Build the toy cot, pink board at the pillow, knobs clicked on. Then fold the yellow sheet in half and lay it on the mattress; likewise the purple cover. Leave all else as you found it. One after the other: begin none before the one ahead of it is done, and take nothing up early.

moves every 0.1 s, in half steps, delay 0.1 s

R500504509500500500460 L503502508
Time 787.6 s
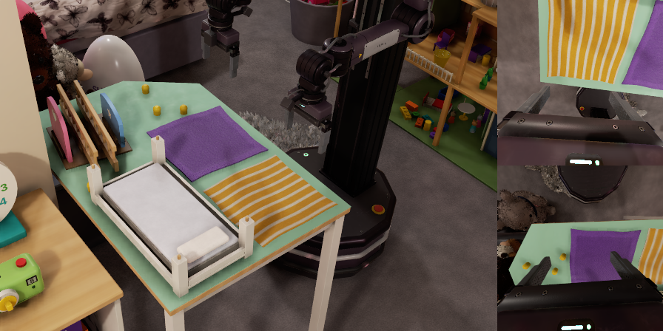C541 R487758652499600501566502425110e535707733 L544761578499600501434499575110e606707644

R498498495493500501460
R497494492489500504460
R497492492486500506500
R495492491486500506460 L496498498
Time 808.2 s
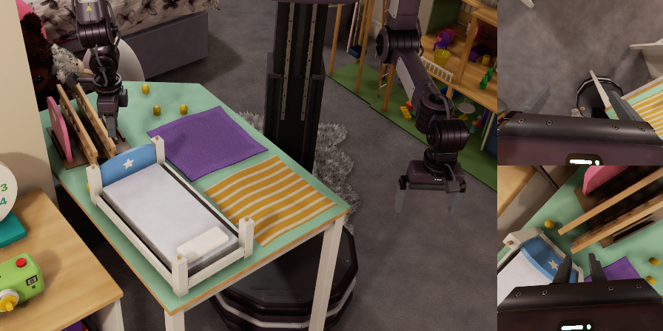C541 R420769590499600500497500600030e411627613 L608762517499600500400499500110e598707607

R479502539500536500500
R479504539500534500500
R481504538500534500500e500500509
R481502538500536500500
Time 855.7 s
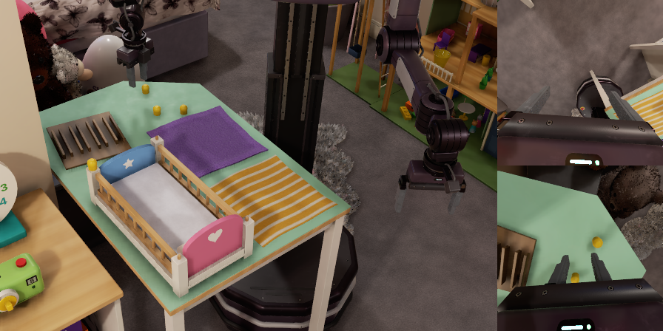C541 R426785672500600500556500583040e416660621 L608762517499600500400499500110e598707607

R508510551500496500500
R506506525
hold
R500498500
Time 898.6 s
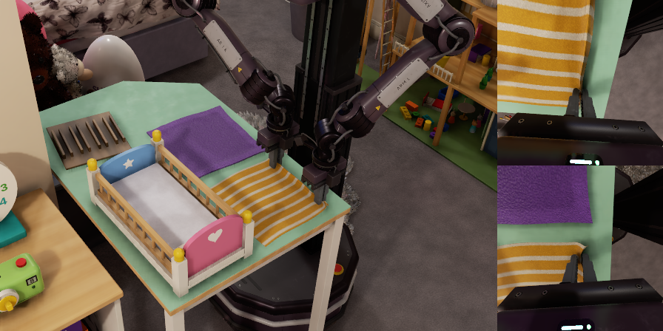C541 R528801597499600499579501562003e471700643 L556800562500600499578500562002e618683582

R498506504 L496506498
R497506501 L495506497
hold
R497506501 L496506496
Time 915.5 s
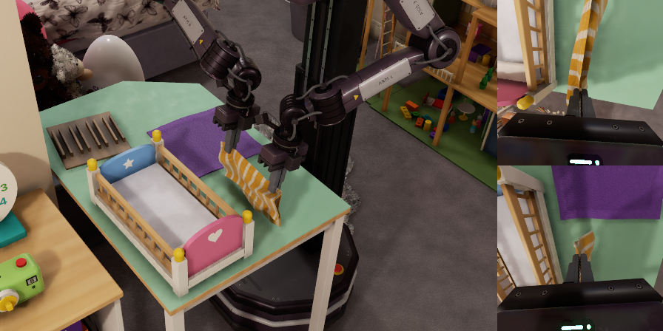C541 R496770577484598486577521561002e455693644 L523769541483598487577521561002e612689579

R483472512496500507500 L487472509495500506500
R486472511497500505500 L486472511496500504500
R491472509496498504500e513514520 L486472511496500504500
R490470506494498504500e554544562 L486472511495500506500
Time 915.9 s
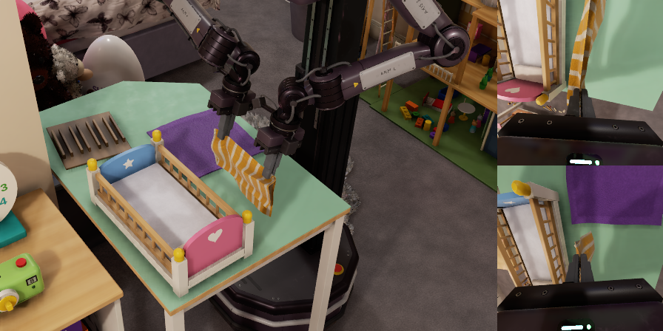C541 R492762579479596482575527560002e455693647 L519762544479596483575527560002e615687576

R471458514494500508500e587558594 L471458513493498510500
R446440524491500513500e585542595 L451436518490498511500
R431436517491500513500e548518570 L437434514490500511500
R426452501495500511500e513502542 L433452500494500508500
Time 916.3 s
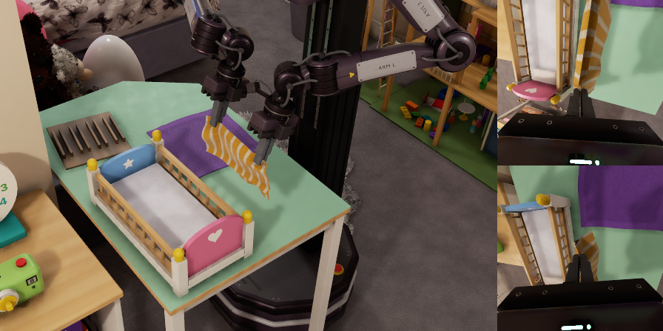C541 R485752581475594477573534560002e470703664 L512752546473594478573535559002e616685566

R430470488e495496520 L433472487
R437482482e488496507 L438484481
R437488474e482494496 L436492471
R427494462e478494478 L426496459
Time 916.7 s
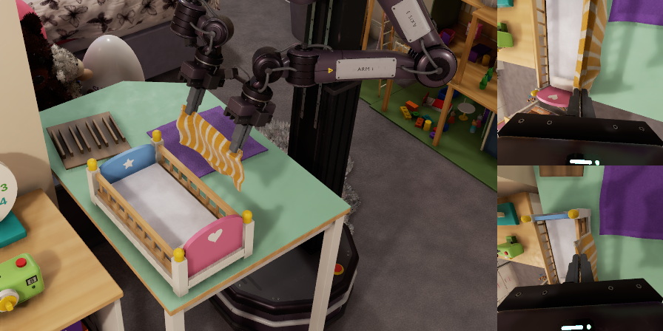C541 R470745579471592475571538559002e471703670 L498744544470592476571539558002e605693564

R419500451500500500500 L420500449501500498500
R417504441501500498500 L421506443
R421506439 L423510440501500498500
R425508439501500498500 L426510437501500498500
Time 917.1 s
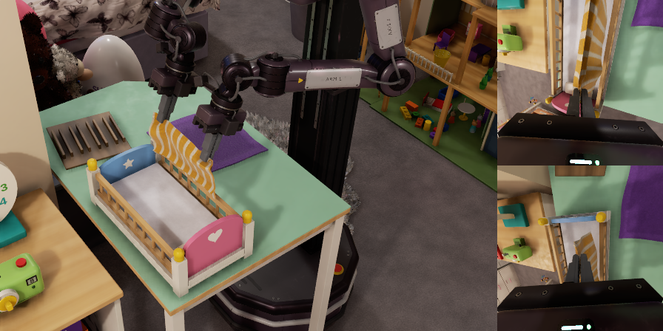C541 R453745569471593476571537559002e465701662 L481744534471593476572538559002e584704569

R427508440501500498500 L430510439501500498500
R428506442501500498500 L431512441503498499500
R441516453502500496500 L442520454504500497500
R460530467503500495500 L460532467504500496500
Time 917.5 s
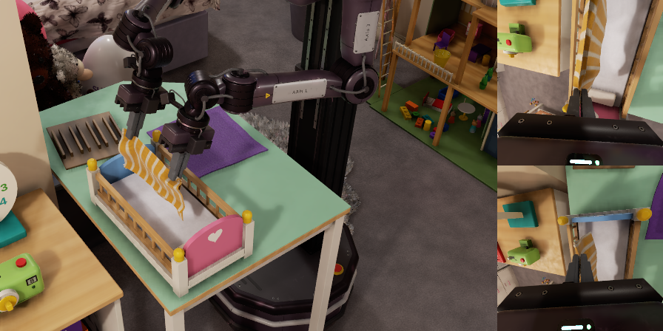C541 R436748555473594478572535560002e455694650 L464747520472593478572536559002e564706565

R481542484504500496500 L483544485505500494500
R500552500505500494500 L502554501506500492500
R515554514506502492500 L518558513507500490500
R523552520508502488500 L525556521510500489500
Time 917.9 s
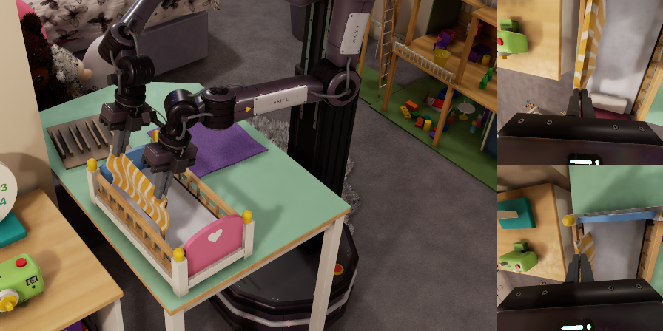C541 R431757551478596481574529561002e452691644 L459756516477596481574529561002e555705562

R528550525511500487500 L530552526510500489500
R531548527511500487500 L533550528511500487500
R533546528511500487500 L535548528512500486500
R532542529511500487500 L534546530511500487500
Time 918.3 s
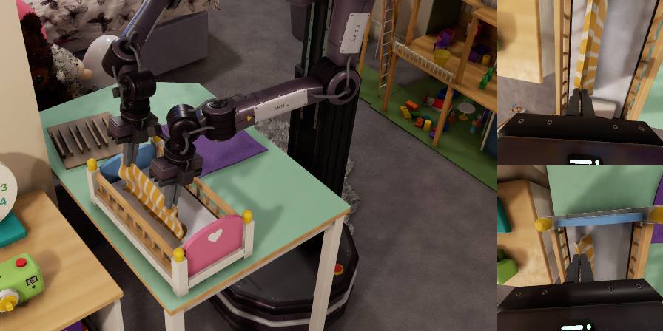C541 R437768555486598488576518562002e455692643 L465767520486598488576519562002e555706564

R533538528510500489500 L534542530511500487500
R533538528510500489500 L533538528511500487500
R530534526510500489500 L531534524510500489500
R525530521507500490500 L527530522507500490500
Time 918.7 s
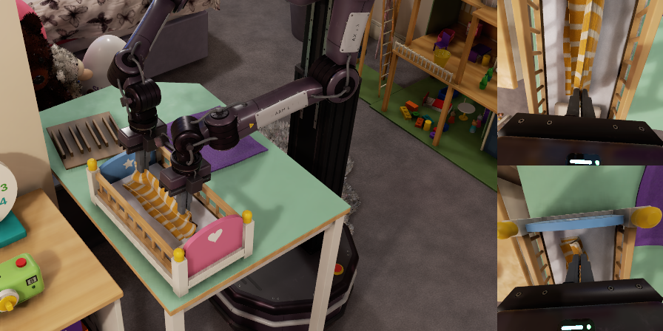C541 R443776560494600495577508563002e458694642 L471776525494600495577508563002e555706566

R519520516505500494500 L519520516505500494500
L509508509
hold
hold
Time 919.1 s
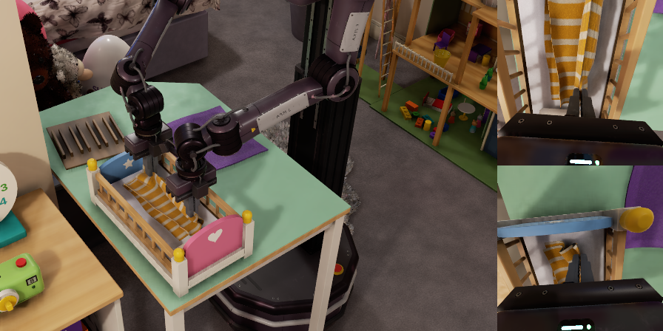C541 R448782564500600500577500564002e460694641 L475781529499600500577500563002e555706567

R501498503500500500518 L502498501500500500517
hold
hold
hold
hold
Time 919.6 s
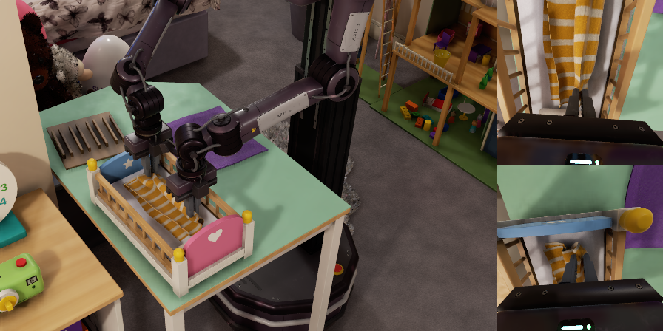C541 R447782564500600500577500564018e460694641 L476781529499600500577500563011e555706568

hold
R502498501500500500512 L499498502500500500512
R503498504 L503498504
R506496505500500500508 L506496505500500500509
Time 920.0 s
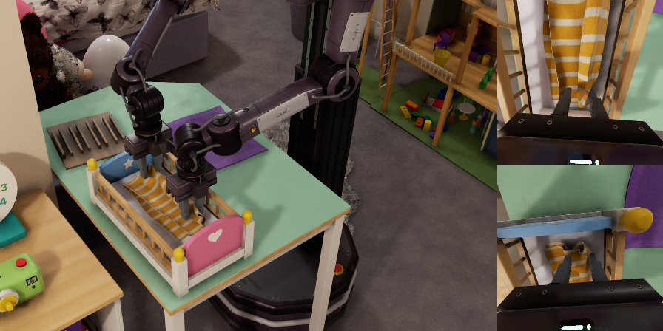C541 R448782564500600500577500564032e460694641 L475781529500600500577500563031e555706567

R509492509 L510494507
R511488510 L511488510
R511484510 L511484510
R510480507 L509480509
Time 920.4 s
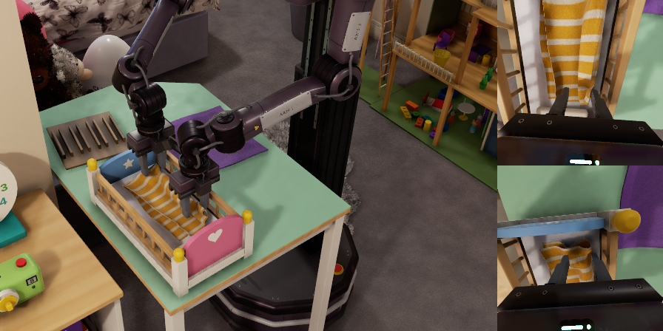C541 R449780566500600500577500563040e460695642 L477780531500600500577500563040e557706569

R506470505 L506468505
R503456504 L503456504
R501444503 L501446503
R501436503 L502438501
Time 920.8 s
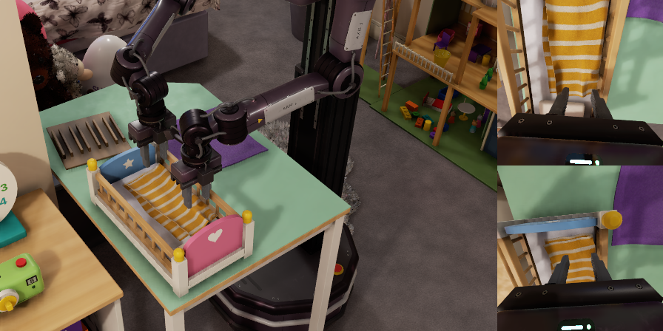C541 R450772567500600500577500563040e461696644 L478772531499600500577500563040e558707572

R501450503 L502450501
R502478501500500500500 L501478503
L501496503
hold
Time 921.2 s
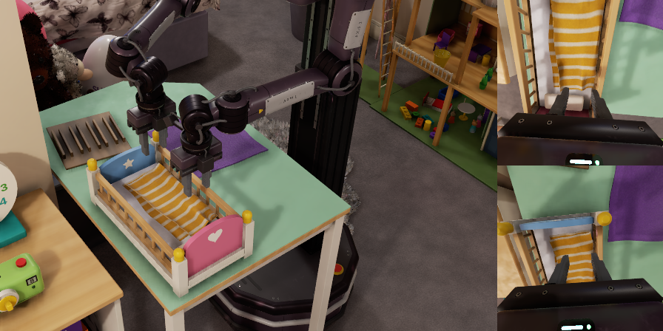C541 R450764567500600499577500563040e463696641 L478764531499600500577500563040e558707574

L502498501
hold
hold
R505498503
hold
